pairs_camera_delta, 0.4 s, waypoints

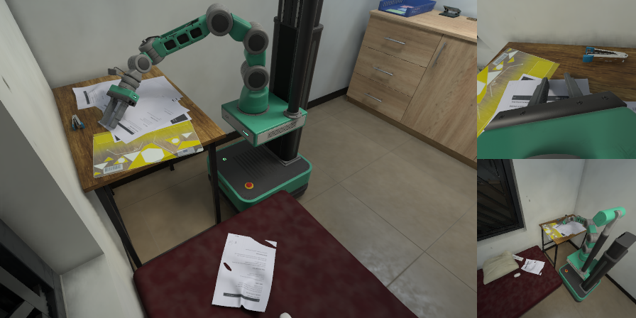R -494 -137 1017, -40 91 -14, -87 -33 36, 38. Camera 1354, 0 -74 -68

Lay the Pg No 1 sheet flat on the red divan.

position x=+1 y=+6 z=+5 rotation rx=+0.6 ry=+0.3 rz=-0.3 grip=-10
